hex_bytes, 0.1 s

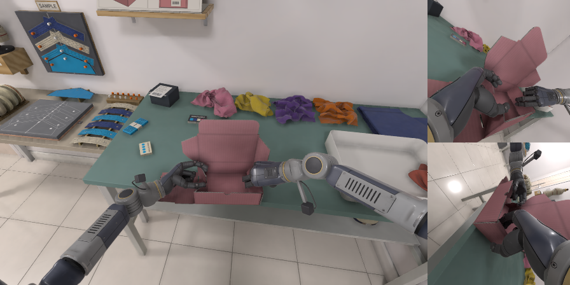R 150 583 439, -1 88 48, -100 -2 1, 36, tips 15 24 125, 24 78 126, 6 72 126, -10 40 67, -21 39 60. L -37 554 446, 99 11 -7, -8 10 -99, 49, tips 19 -16 125, 24 -79 125, 8 -80 125, -10 -41 65, -21 -40 58. Base. Head 8 42. Camera 1420, 0 67 74, 100 0 0

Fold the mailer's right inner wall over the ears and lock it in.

8008008007DE800804A818008188048008008008008008008008008008008008008008008008008008007B5800800800800800800800800800800800800800800800800800800800800
